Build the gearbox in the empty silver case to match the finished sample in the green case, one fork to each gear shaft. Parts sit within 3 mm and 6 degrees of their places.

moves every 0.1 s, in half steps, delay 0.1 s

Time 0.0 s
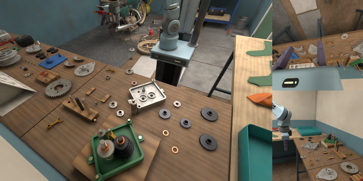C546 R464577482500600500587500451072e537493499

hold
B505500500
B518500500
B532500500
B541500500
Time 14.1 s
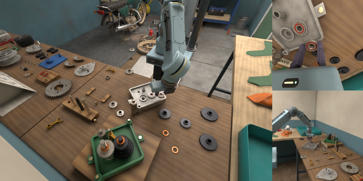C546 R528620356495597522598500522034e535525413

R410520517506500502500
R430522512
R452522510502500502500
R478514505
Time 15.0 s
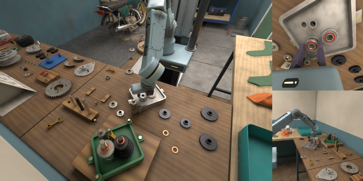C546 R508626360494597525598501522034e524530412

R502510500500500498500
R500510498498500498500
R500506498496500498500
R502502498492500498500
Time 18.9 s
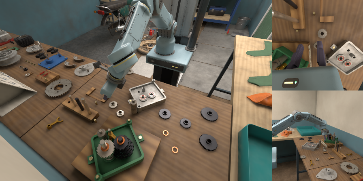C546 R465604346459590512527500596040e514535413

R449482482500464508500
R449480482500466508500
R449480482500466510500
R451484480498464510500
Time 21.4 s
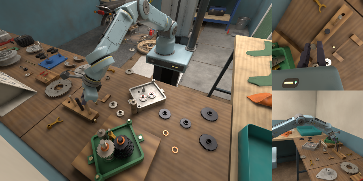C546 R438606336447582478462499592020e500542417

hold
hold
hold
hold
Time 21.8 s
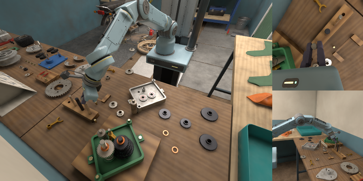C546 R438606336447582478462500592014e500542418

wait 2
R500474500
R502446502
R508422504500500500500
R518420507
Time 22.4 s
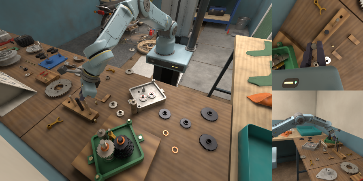C546 R438598336447582478462500592014e500540419

R549438516e523446527
R577468528e535432537
R589490531
R593500531
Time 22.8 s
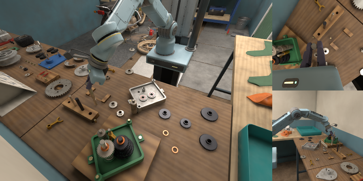C546 R450587340447582478462500592014e506528424

R591506533
R591508535
R591508533
R591508533
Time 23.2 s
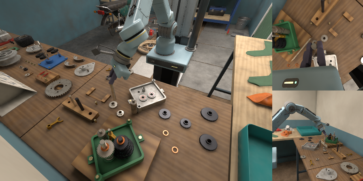C546 R471589348447582478462500592014e517516431

R589510533
R589512533500500500500
R589518531
R583524529
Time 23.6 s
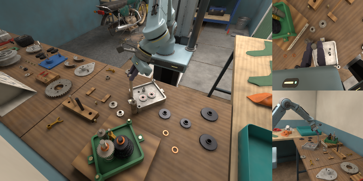C546 R491591355447582478462500592014e528508435

R561530522
R534530513
R516522505
hold
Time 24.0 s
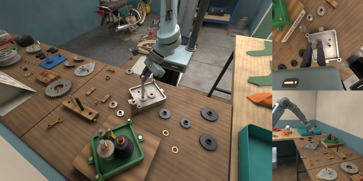C546 R503598359447582478462500592014e534506436

hold
hold
R498502500
R498506502502500500500
R498508502
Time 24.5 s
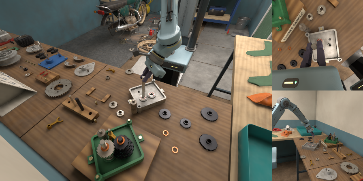C546 R503598359447582478462500592014e534507435

R500508500
R500510500
R500512500
R502518500
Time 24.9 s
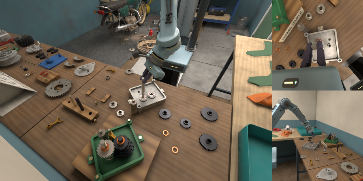C546 R502600359447582479462499592014e534507434

R502524500
R500520500
R500510500
hold
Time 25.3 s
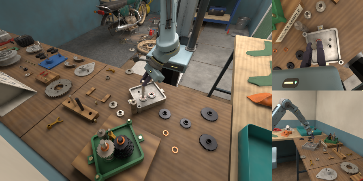C546 R503605359447582479462499592014e534509431

hold
hold
R500500502500500500510
R500500502500500500506
hold
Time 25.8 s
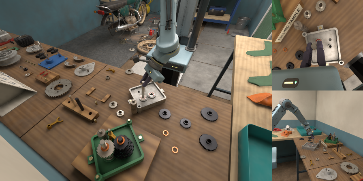C546 R503605359447582479462499592015e534509431

hold
hold
hold
R500476500
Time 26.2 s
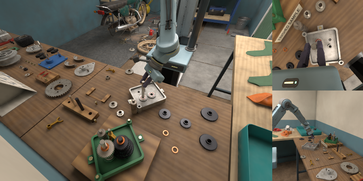C546 R503605359447582479462499592020e534509431

R496450500
R472442495
R444454488
R419476481
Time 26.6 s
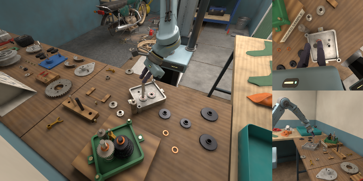C546 R500597359447582479462499592020e533507435

R409498479
R403512475
R403516477e441534482
R407516479
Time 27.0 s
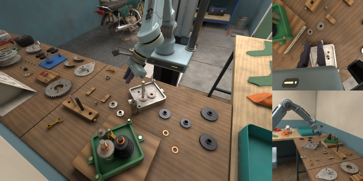C546 R481595354447582479462499592020e524511433

R405516479
R405518477
R405518477
R407518479498500500500
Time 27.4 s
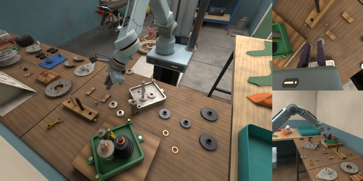C546 R460599350447582479462499592020e512520429

R405518477
R405518477
R409516479
R425514484
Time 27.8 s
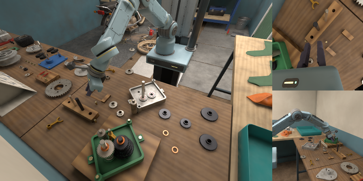C546 R439603345447582479462499592020e500533425

R448508488
R476502493
hold
hold
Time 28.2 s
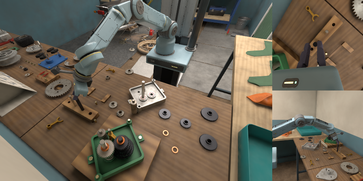C546 R427605342447582478462500592020e493543422

hold
R500508500
R500516498
R500530498
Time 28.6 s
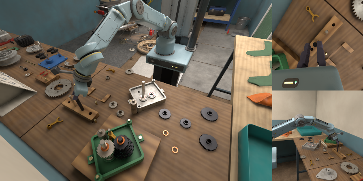C546 R427605342447582478462500592020e493543422

R502536500
R500528500
R500514500
hold
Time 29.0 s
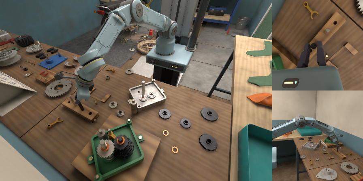C546 R427612342447582478462499592020e493546421

hold
hold
R500500500500500500480
hold
hold
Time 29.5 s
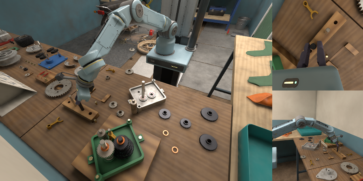C546 R427613342447582478462500592018e493546421

hold
hold
hold
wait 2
R500474500
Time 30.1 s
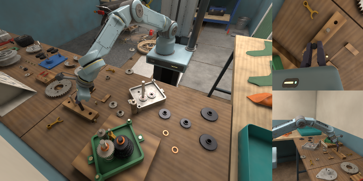C546 R427613342447582478462500592014e493546421

R500444500
R508418504
R520410505
R548424512
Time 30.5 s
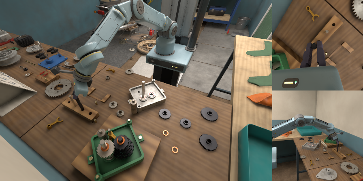C546 R428602342447582478462500592014e494541422

R577442520
R593456523e547424535
R595466523
R593472525
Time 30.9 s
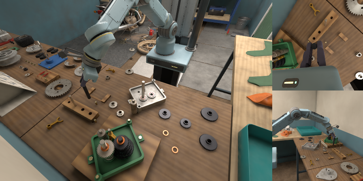C546 R443588346447582478461500592014e503526429

R597472525
R597474525
R595474525
R597472523
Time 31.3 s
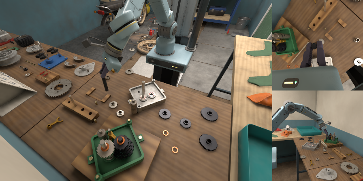C546 R463582351447582478462500592014e515513435

R597474523
R597474525
R597474525
R595478525
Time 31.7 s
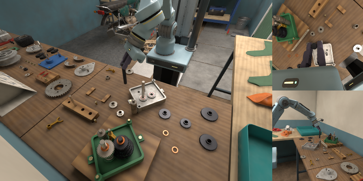C546 R485576357447582478462500592014e528504442

R593486523
R593506523
R585532521
R558564514
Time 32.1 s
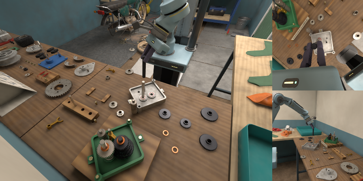C546 R506574362447582478462500592014e538499448

R530586507
R510600502
R504600500
R502578500e485526458
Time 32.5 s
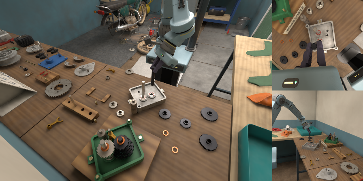C546 R514592364447582479462500593014e539502441

R500558500
R498528502
hold
hold
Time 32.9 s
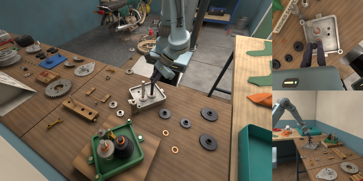C546 R515605364447582479462500592014e537507434

hold
R500502498
R500504500502500500500
R500506500
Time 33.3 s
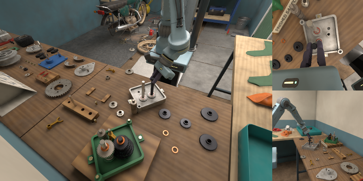C546 R515605364447582479462499592014e537507434

R500506500
R500508500
R500512500
R500520500
